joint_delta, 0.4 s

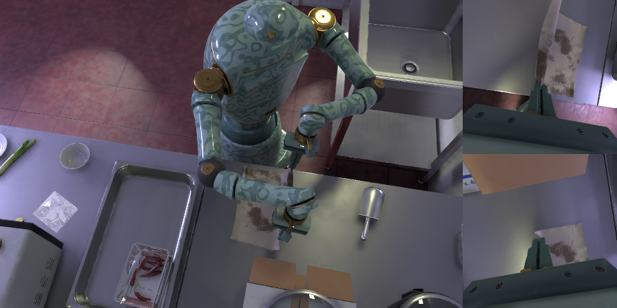R joints 99 36 -75 76 119 -139 133, 626 -311 130, 6 -30 -95, -71 -68 17, 2. L joints 93 4 -75 103 103 -103 84, 443 -124 130, 15 -38 -91, -71 -69 17, 2. Torso joints 217. Camera 859 -616 1409, -40 24 -89, 56 83 -3

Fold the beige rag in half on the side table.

R550539447548579465535500 L523474504510519507551498
